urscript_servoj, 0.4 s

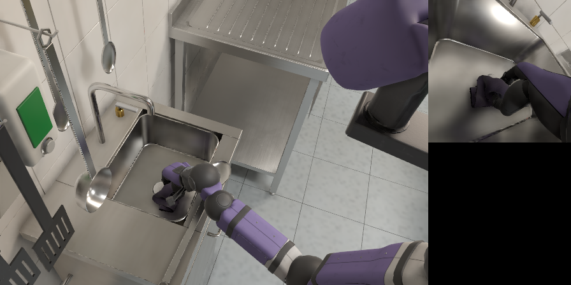R joints 12 19 83 18 -64 -6, 574 -157 802, 0 0 -100, 90 -43 0, 16, tips 16 35 118, 23 66 122, 6 67 121, -8 30 73, -16 31 64. Torso joints 275. Base. Camera 249 362 1819, 24 -57 -78, -88 -48 8
servoj([0.2053, 0.3280, 1.4443, 0.3225, -1.1215, -0.1026])
rq_move(210)
set_thumb([0.016, 0.035, 0.118])
set_index([0.023, 0.066, 0.122])
set_middle([0.006, 0.067, 0.121])
set_ring([-0.008, 0.030, 0.073])
set_little([-0.016, 0.031, 0.064])
set_torso([0.275])
set_base([0.000, 0.000, 0.0000])

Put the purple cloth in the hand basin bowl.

servoj([0.2044, 0.3288, 1.4493, 0.3277, -1.1267, -0.1074])
rq_move(198)
set_thumb([0.015, 0.030, 0.121])
set_index([0.024, 0.065, 0.122])
set_middle([0.006, 0.067, 0.122])
set_ring([-0.008, 0.029, 0.068])
set_little([-0.016, 0.031, 0.060])
set_base([0.000, 0.000, 0.0001])
